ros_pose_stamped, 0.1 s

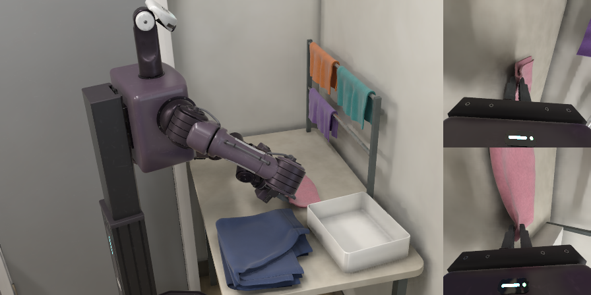R 457 -138 39, 71 -20 -68, 65 -18 74, 11. L 511 59 38, 71 -19 -68, 65 -18 74, 6. Base. Camera -344 -1450 1081, 34 81 -47, 91 -42 -7
right_pose: {position: {x: 0.4568, y: -0.1375, z: 0.0394}, orientation: {x: 0.728, y: 0.555, z: 0.243, w: 0.320}}
right_gripper: {position: 0.0109}
left_pose: {position: {x: 0.5111, y: 0.0591, z: 0.0385}, orientation: {x: 0.728, y: 0.556, z: 0.243, w: 0.320}}
left_gripper: {position: 0.0056}
base: {forward: 0.0000, left: 0.0000, turn_left: 0.000}

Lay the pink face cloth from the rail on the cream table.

right_pose: {position: {x: 0.4511, y: -0.1356, z: 0.0355}, orientation: {x: 0.730, y: 0.557, z: 0.240, w: 0.316}}
right_gripper: {position: 0.0093}
left_pose: {position: {x: 0.5058, y: 0.0606, z: 0.0345}, orientation: {x: 0.729, y: 0.556, z: 0.242, w: 0.316}}
left_gripper: {position: 0.0061}
base: {forward: -0.0002, left: 0.0001, turn_left: 0.000}
